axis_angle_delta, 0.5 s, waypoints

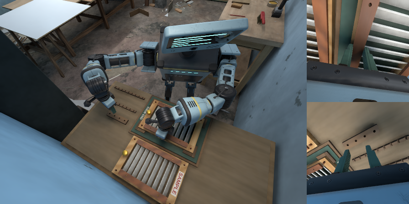R 480 -399 1007, 0 0 -100, -55 -84 0, 40. L 561 -77 935, 0 0 -100, -95 31 0, 26. Base. Camera 832 -50 1675, -54 -14 -83, -17 98 -6

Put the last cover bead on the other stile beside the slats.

right position: 0.0 0.0 0.0; rotation: -0.19 -0.74 0.64 0.1
left position: 0.0 0.2 -0.1; rotation: -0.31 -0.95 -0.03 0.1; gripper: 0.1
base: 0.0 0.0 0.0
